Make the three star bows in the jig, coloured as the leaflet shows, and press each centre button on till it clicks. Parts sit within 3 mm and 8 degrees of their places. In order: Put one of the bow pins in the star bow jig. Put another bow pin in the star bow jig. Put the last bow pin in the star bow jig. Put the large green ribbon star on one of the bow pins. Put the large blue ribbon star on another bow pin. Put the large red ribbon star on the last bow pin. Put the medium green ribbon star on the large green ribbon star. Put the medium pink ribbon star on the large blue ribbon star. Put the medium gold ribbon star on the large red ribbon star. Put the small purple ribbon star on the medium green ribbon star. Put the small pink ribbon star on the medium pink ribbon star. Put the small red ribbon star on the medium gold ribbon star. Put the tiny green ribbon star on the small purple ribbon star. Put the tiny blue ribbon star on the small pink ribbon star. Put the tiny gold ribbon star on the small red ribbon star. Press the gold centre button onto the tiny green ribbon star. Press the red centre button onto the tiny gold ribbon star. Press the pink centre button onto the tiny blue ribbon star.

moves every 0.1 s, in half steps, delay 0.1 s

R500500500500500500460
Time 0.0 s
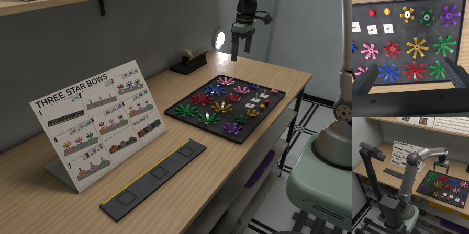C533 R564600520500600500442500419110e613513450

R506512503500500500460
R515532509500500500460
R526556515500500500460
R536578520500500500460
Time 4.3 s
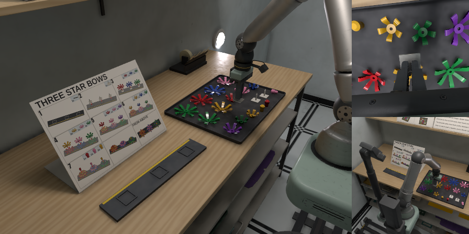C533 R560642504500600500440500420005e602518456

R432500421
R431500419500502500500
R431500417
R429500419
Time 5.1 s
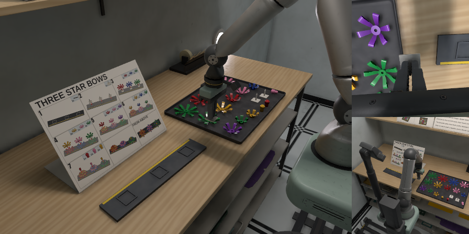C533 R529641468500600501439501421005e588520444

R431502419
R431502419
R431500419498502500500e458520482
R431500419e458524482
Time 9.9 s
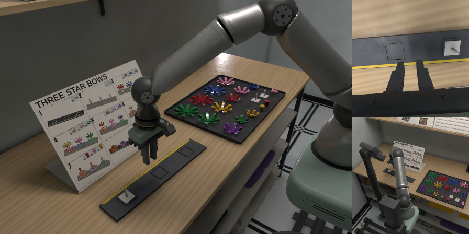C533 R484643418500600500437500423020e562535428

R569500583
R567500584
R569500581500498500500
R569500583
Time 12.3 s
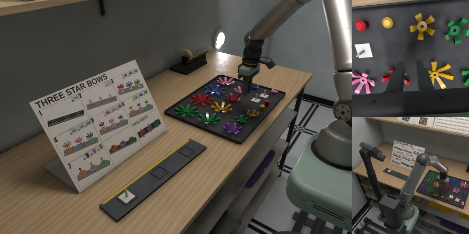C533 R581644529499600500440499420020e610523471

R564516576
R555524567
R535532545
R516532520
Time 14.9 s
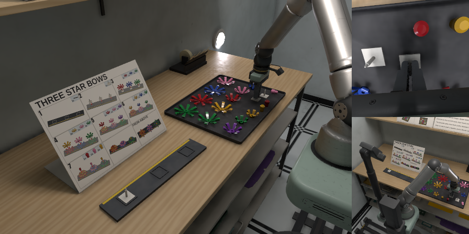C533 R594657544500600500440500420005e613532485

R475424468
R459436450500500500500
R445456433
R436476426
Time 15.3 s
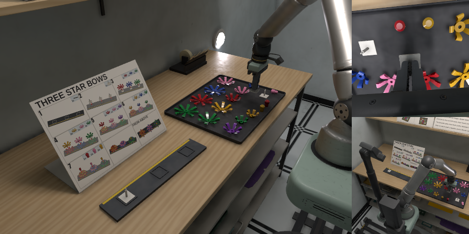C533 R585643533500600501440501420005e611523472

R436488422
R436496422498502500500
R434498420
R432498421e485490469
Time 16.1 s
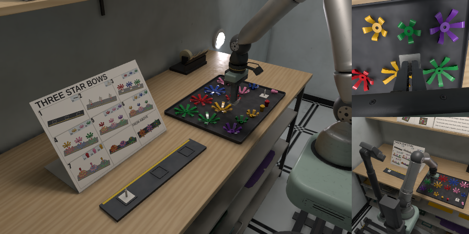C533 R555641499501600500439501421005e601518456

R434500422
R434500422500502500500
R434500420
R434500420498502502500
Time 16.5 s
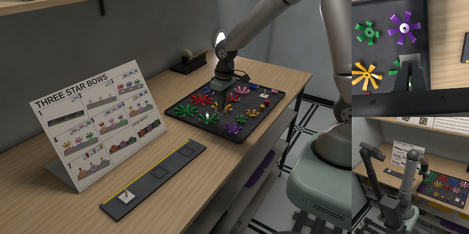C533 R537641479501600500438501422005e595518450

R436500420
R434500422
R434500420500502500500
R434502420
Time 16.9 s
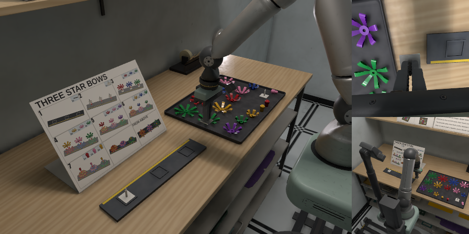C533 R522641461500600500437500422005e587520445

R434500422
R436500422
R434500420
R434502420500502500500
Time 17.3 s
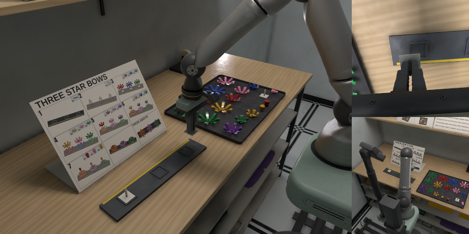C533 R509641446500600500437500423005e578524440

R434502422
R436506422
R436512422
R441524430
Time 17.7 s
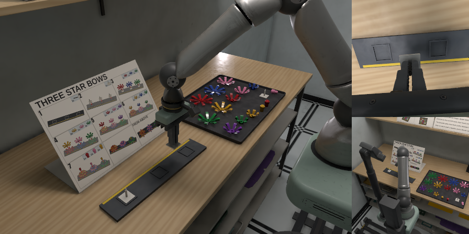C533 R494643429501600500436501423005e567531433

R452534443
R470538465
R486534485
R498520496
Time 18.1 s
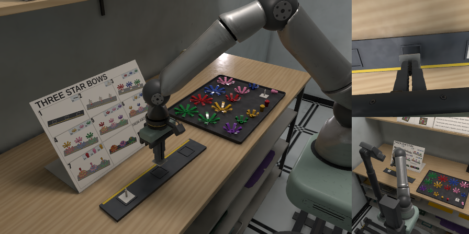C533 R487651421500600500436500423005e559538429

R500508500500502500500
hold
hold
R500514500498500500500
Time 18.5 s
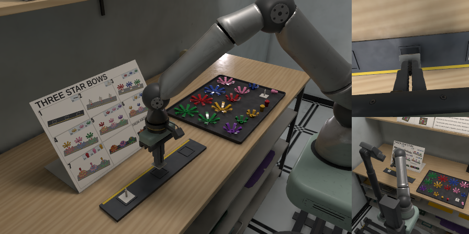C533 R487652421500600500435500424005e558539429

R500528500
R500534500
R502530500
R500522500
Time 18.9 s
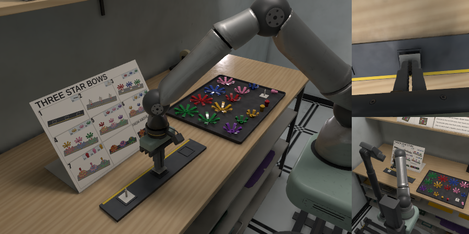C533 R487658420500600499435500424005e556542429

R500516500
hold
hold
hold
R500500500500500500515
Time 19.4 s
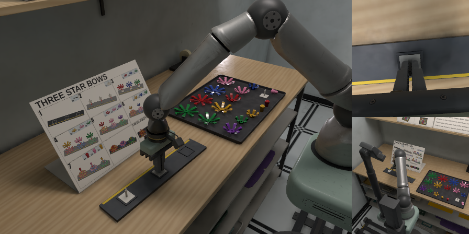C533 R487660421500600499435500424005e555543429

hold
hold
hold
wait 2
R500478500
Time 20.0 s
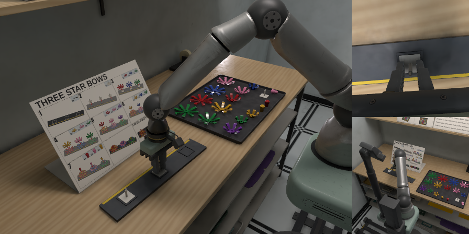C533 R487660421500600499435500424020e555543429

R502456502
R514438517e534464517
R528432535
R546446556
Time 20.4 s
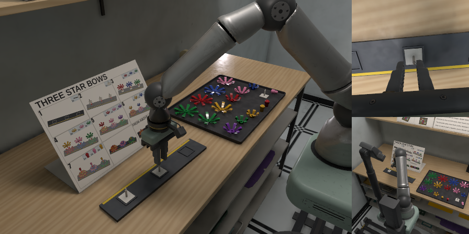C533 R490648425500600499435500424020e562535432

R561472568500498500500
R566488580
R568494579
R568498579
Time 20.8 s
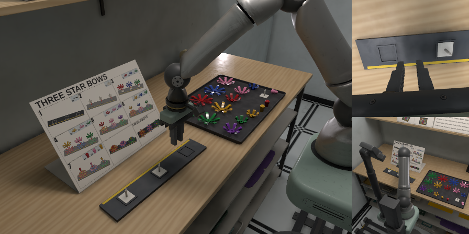C533 R505643441500600499436499423020e574527439

R568500579
R568500579500498500500
R566500580
R568500579
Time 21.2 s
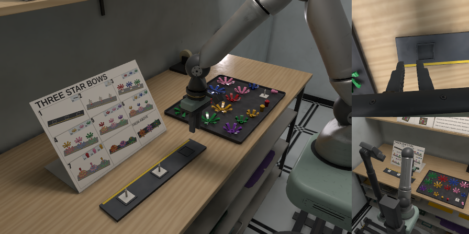C533 R520643458499600499437499423020e584522445

R568500577502498498500
R568500579
R566500580
R568500579
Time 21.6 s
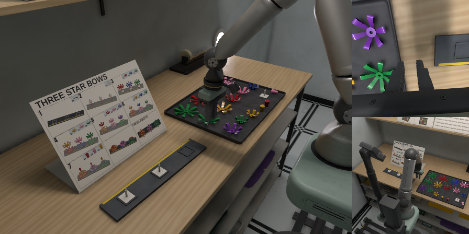C533 R538643478500600500438500422020e592519450

R568500579500498500500
R566500580
R566500580
R568500579
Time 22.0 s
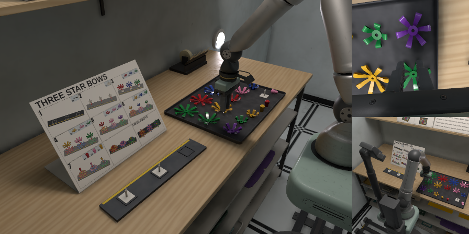C533 R551643493500600500438499421020e600518455

R568500579500498500500
R568500579
R566500578
R566500580
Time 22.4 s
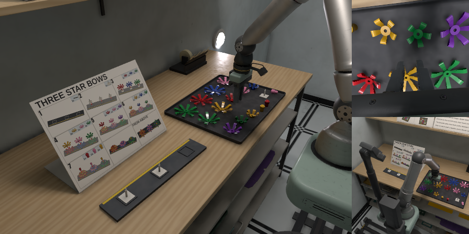C533 R567643510499600499439499421020e606519462

R568500579502498498500
R568500579
R568500577
R568502579500500500500
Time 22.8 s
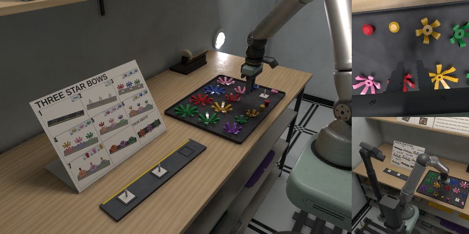C533 R583643528500600500440500420020e611522470

R568502579e533520543
R568504579500498500500
R566508578
R560516572
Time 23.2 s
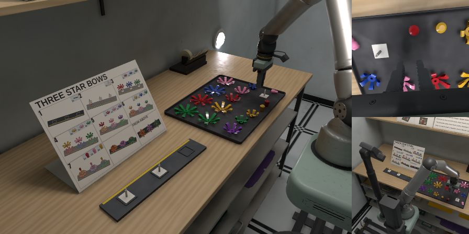C533 R600645547500600499441499419020e618527480

R555524563
R536532541
R516532518
R505518506
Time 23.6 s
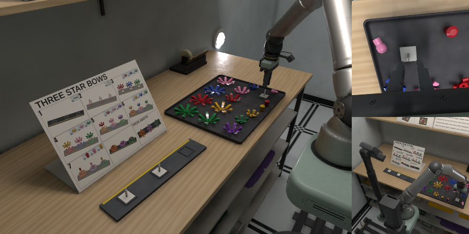C533 R607651555500600499441499420020e621533488

R500506502
hold
hold
R500512500
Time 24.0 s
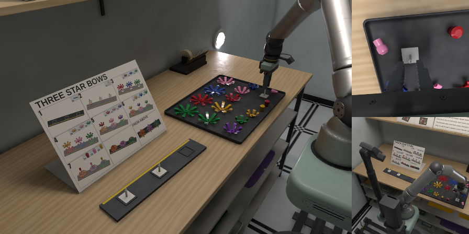C533 R606652555500600500441500420020e621534488

R500526500
R500536500
R500536500502500500500
R500532498
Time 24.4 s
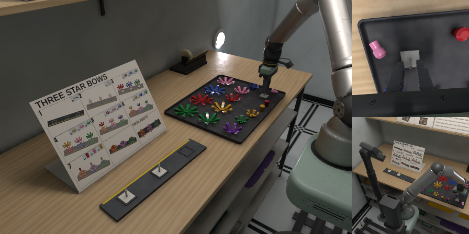C533 R606660555500600500441500420020e620537491

R500522500
R500512500
hold
hold
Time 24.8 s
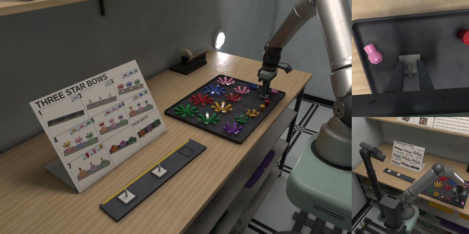C533 R606662555500600500441500420020e620538493

R500498500500500500480
hold
hold
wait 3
R500478500
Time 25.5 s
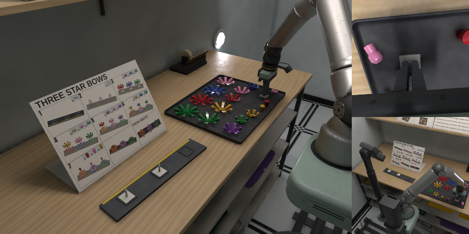C533 R606662555500600500441500420005e620538493

R498454496
R486434483
R470424467
R454434446
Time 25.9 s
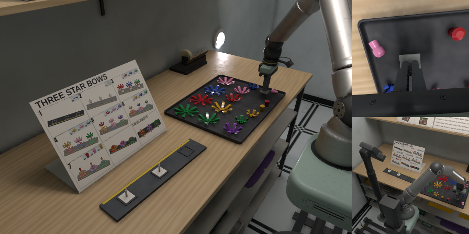C533 R604650552500600501441501420005e619530484

R441456432498502500500
R434476424
R432488421
R430496421
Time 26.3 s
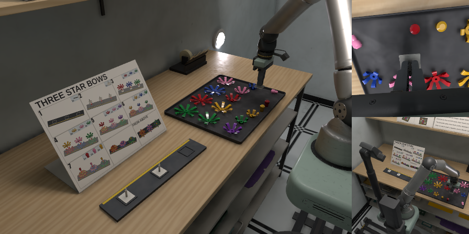C533 R591642537500600500440500420005e614523472

R430498421500502500500
R432500421
R432500421
R430500421
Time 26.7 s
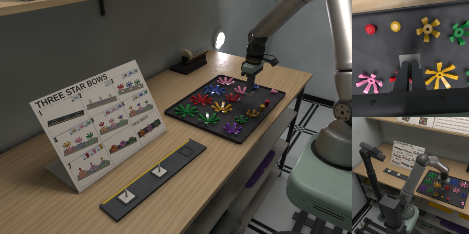C533 R575641520500600501439501421005e608519463

R430500421498502500500
R432500421
R432500421
R431500419500502502500
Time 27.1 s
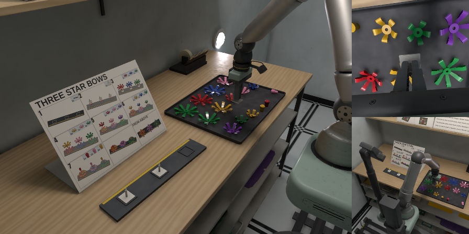C533 R559641502500600500438500421005e603518456

R430500421
R430500421
R430500421
R432500421500502500500
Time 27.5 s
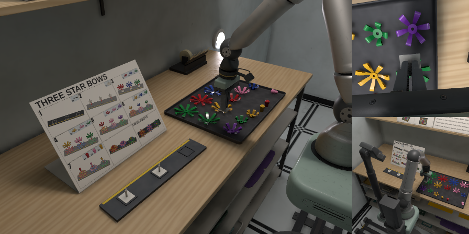C533 R543641484500600500437500422005e596518451

R432500421
R429500419
R430502421
R432506421498502500500
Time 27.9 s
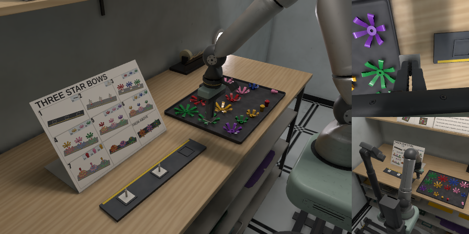C533 R525641465500600501437500423005e588520445

R434512422e457520488
R439524430
R448534441
R466538461
